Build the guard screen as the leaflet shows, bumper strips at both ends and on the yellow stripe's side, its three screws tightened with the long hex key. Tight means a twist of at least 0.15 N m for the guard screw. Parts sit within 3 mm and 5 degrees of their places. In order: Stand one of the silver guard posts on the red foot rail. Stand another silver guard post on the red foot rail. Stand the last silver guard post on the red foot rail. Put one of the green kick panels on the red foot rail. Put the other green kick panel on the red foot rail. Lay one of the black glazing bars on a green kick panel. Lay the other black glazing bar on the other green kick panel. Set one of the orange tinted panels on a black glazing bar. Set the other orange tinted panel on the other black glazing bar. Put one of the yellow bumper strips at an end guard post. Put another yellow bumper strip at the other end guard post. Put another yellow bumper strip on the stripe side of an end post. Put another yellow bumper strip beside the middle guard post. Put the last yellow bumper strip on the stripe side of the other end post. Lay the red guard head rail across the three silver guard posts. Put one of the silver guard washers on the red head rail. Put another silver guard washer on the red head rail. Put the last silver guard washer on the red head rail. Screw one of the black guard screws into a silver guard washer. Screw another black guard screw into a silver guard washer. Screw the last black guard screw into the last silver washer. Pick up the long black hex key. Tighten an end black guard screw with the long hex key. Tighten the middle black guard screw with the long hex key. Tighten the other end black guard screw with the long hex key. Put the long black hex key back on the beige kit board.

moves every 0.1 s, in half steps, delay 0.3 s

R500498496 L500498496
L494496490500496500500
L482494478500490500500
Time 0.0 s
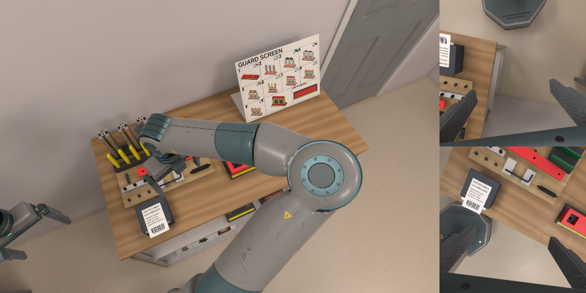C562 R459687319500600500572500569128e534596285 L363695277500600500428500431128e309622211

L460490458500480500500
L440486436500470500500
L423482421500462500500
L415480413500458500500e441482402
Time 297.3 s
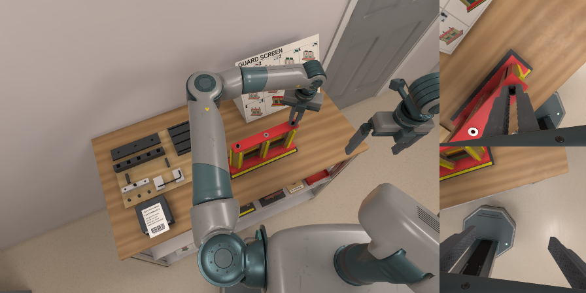C562 R604679336500600500600500499128e686630332 L561721389500600500593500462012e479645365

L498500498500632500500
L498500498500634500500
L498500498500634500500
L498500498500634500500
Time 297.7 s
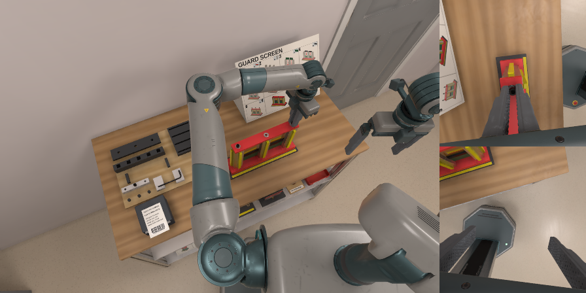C562 R604679336500600500600500499128e686630332 L561721389500600500534500406012e479647366

L498500498500632500500
L498500498502632500500
L498500498502634500500
L498500498500634500500e502502500
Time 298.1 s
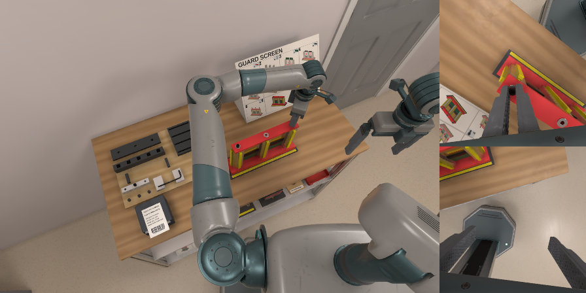C562 R604679336500600500600500499128e686630332 L561721389500600499453499412012e479649366

L498500498500634500500
L498500498500634500500
L498500498500634500500
L496500498500632500500
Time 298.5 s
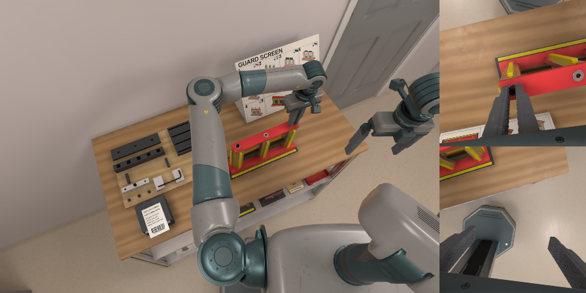C562 R604679336500600500600500499128e686630332 L561721389500600500403500476012e479650366

L496500498500632500500
L498500498502626500500
L498500500502588500500
hold
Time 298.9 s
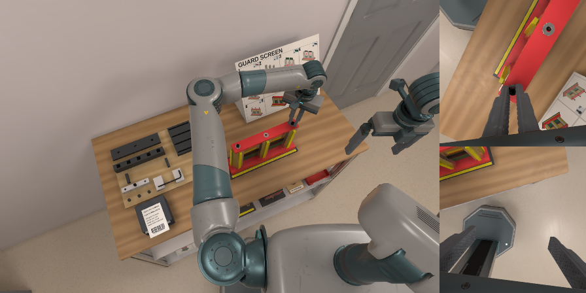C562 R604679336500600500600500499128e686630332 L561721389500600500417500556012e479651366

hold
hold
hold
L498500498500500500510
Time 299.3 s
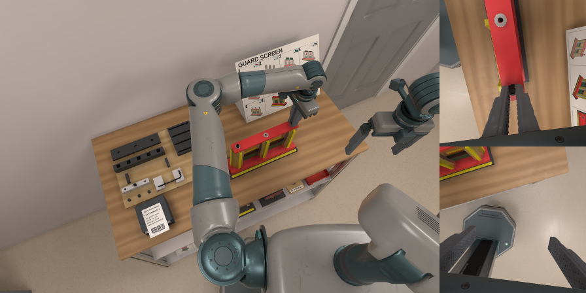C562 R604679336500600500600500499128e686630332 L561721389500600500462500593012e479652366

L498498498
hold
hold
L498496496502474500500
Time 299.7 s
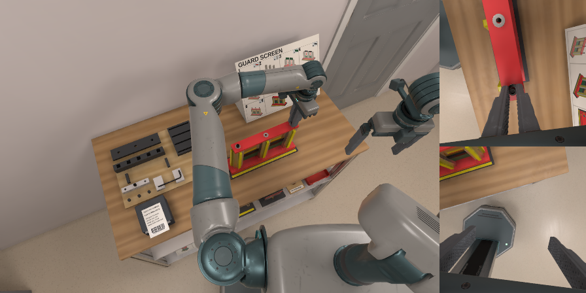C562 R604679336500600500600500499128e686630332 L561721389500600500463500593022e479652366

L498498498502430500500
L498498498500392500500
L498498498500372500500e502496500
L498498498500368500500
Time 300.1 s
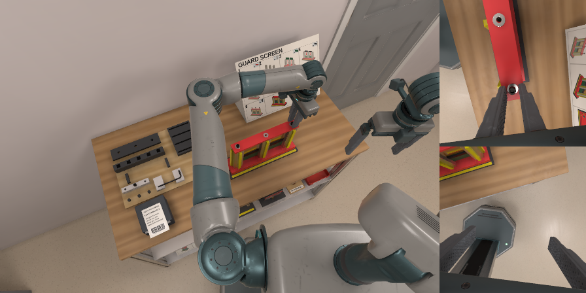C562 R604679336500600500600500499128e686630332 L561721389499600500460500592022e479652366

L498498498500366500500
L498498496500366500500
L498498496500366500500e502494500
L498498498502368500500
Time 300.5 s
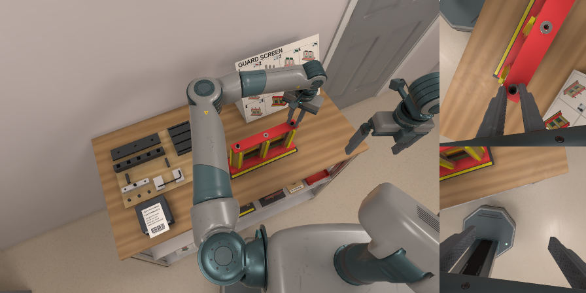C562 R604679336500600500600500499128e686630332 L561721389499600500409499541022e479651366

L498498498502368500500
L498498498500368498500
L498498496500366498500
L498498498500366498500e502494500
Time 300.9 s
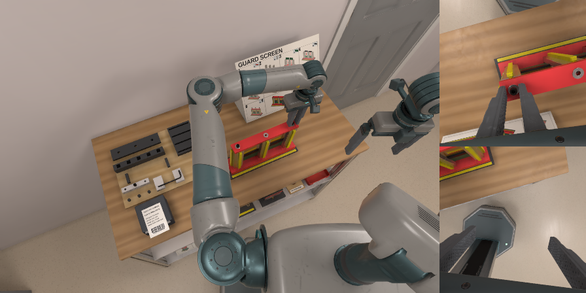C562 R604679336500600500600500499128e686630332 L561721389499600500408499460022e480650366

L498498498500366500500
L498498498500366500500
L498498498500366500500
L498498498500368500500
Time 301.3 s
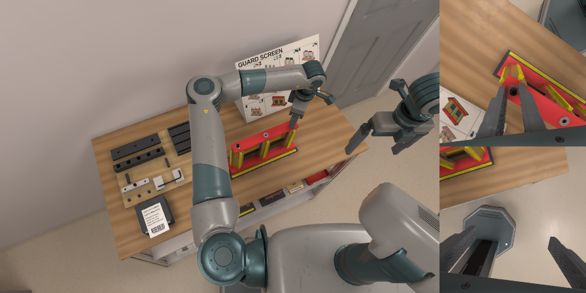C562 R604679336500600500600500499128e686630332 L561721389500600499468500405022e479649366

L498498498500368500500
L498498498502368500500e500486498
L498498496502366500500
L498498496500366500500
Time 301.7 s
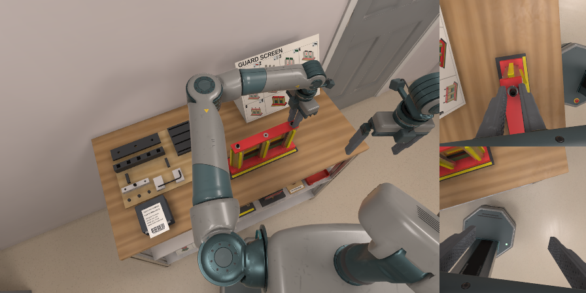C562 R604679336500600500600500499128e686630332 L561721389500600499549499413022e479647366

L498498498500366500500
L498498498500366500500
L498498498500368500500
L498498498500368500500
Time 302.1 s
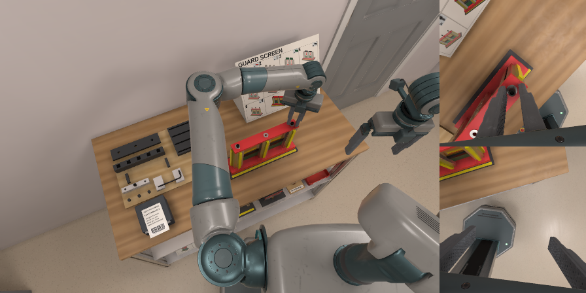C562 R604679336500600500600500499128e686630332 L561721389500600500598500478022e479645365

L498498498500368500500
L498498496500366500500e504482498
L498498496500366500500
L498498498500392500500
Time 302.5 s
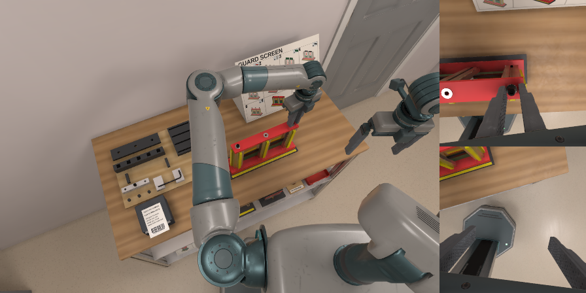C562 R604679336500600500600500499128e686630332 L561721389500600500582500558022e480643365

L496498498500436500500
hold
hold
L498498498500500500478
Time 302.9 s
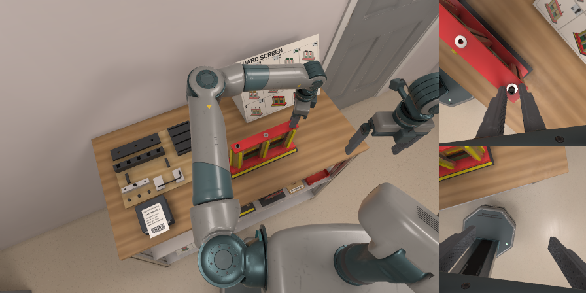C562 R604679336500600500600500499128e686630332 L561721389500600500515500599022e480640365

hold
hold
hold
L498498496500524500500
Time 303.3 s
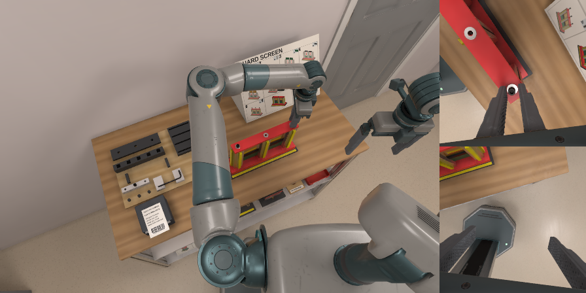C562 R604679336500600500600500499128e686630332 L561721389500600500504500600012e480639365

L498498496500570500500
L498498498500608500500
L498498498500628500500
L498498498500632500500
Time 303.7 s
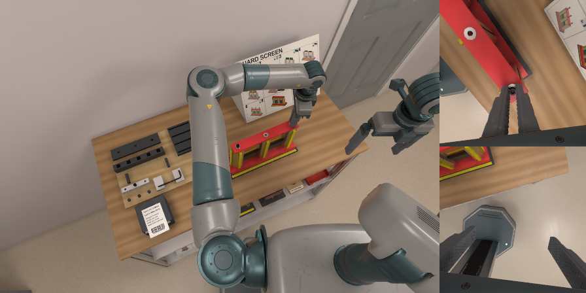C562 R604679336500600500600500499128e686630332 L561721389500600500508500600012e480640365

L498498498500634500500
L498498498500632500500
L498498498500632500500
L498498498500634498500
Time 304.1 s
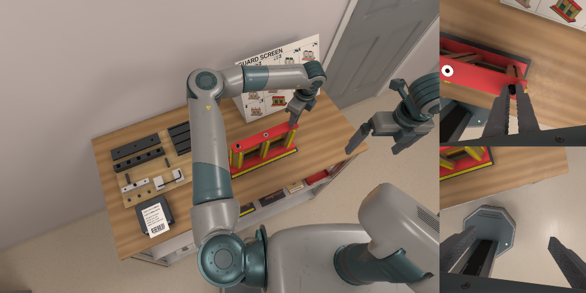C562 R604679336500600500600500499128e686630332 L561721389500600500579500561012e480643365

L498498498500634498500
L498498498500634498500e498506500
L498498498502632500500
L498498498502632500500
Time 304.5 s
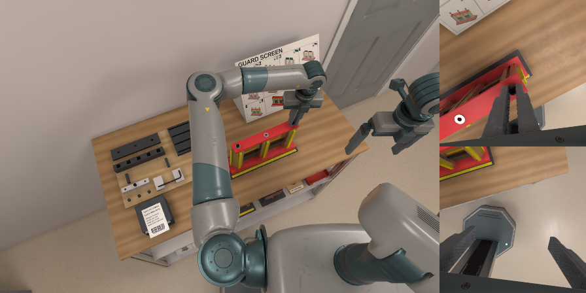C562 R604679336500600500600500499128e686630332 L561721389500600500600500492012e479645365

L498498498500634500500
L498498498500634500500
L498498498500634500500
L498498498500634500500
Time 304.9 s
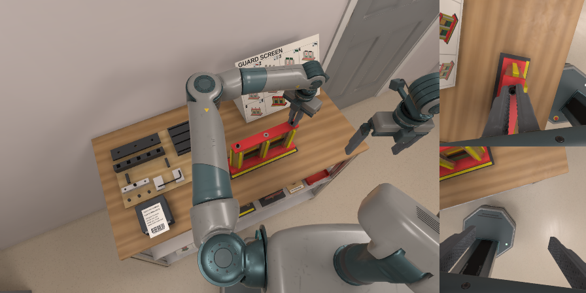C562 R604679336500600500600500499128e686630332 L561721389500600500561500421012e479646366

L498498498500634500500
L498498498500632500500
L498498498500632500500
L498498498500632498500
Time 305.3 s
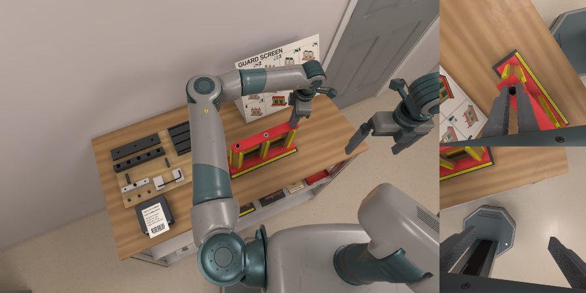C562 R604679336500600500600500499128e686630332 L561721389500600499482499402012e479649366

L498498496500634498500e500502500
L498498496500634498500
L498498498502634500500
L498498498502634500500
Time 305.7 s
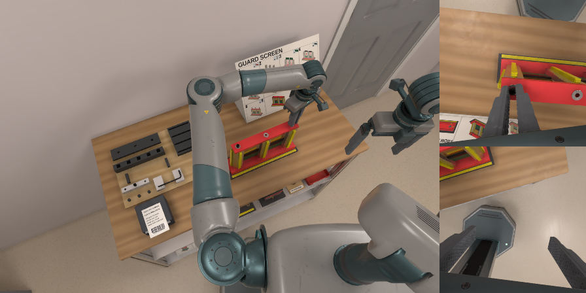C562 R604679336500600500600500499128e686630332 L561721389499600499415499447012e479650366

L498498498500634500500
L498498498500632500500
L498498498500632500500
L498498498500608500500
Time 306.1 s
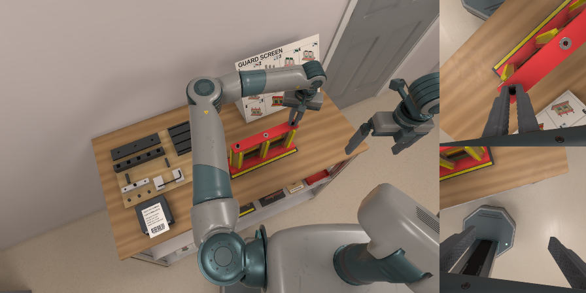C562 R604679336500600500600500499128e686630332 L561721389499600500404499528012e479651366

L498498498500564500500
hold
hold
hold
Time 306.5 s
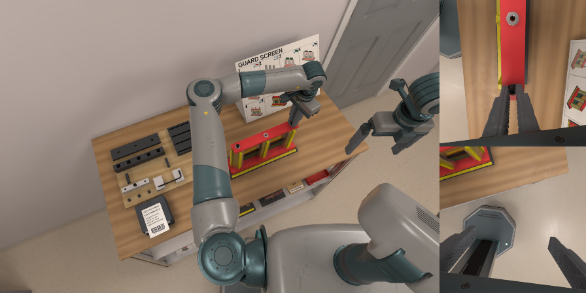C562 R604679336500600500600500499128e686630332 L561721389499600500453500588012e479652366

L498498498500500500510
hold
hold
hold
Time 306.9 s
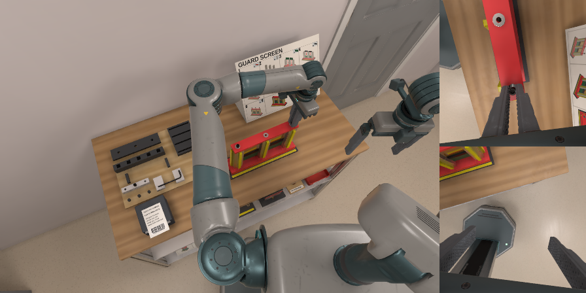C562 R604679336500600500600500499128e686630332 L561721389499600500463500593012e479652366

L498498498502492500500
L498498498502454500500
L498498496500410500500
L498498496500380498500
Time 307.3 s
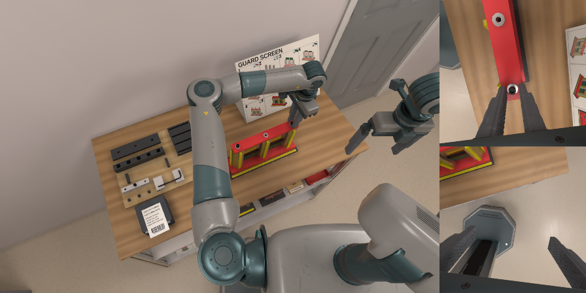C562 R604679336500600500600500499128e686630332 L561721389499600500463500593022e479652366

L498498498500370500500e502496500
L498498498500368500500
L498498498500366500500
L498500498500366500500
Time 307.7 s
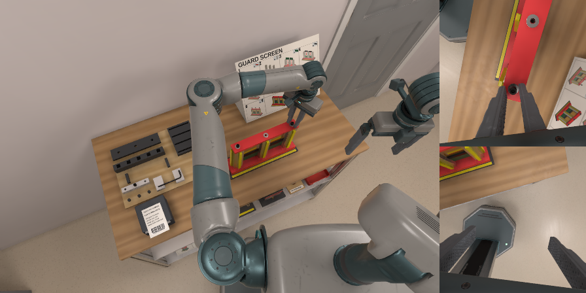C562 R604679336500600500600500499128e686630332 L561721389500600500420500559022e479652366

L498498498500366500500
L498498498500368500500e502494500
L498498496502368500500
L498498496502366500500
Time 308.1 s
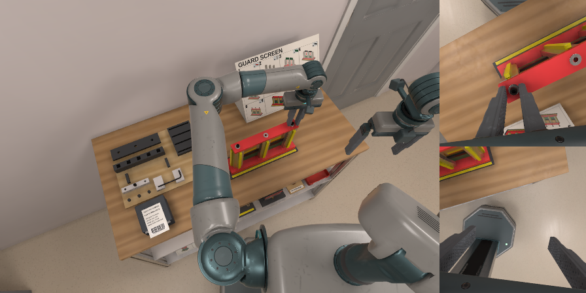C562 R604679336500600500600500499128e686630332 L561721389499600499402499480022e479651366

L498498496500366500500
L498498498500366498500
L498498498500366498500e502492500
L498498498500368500500
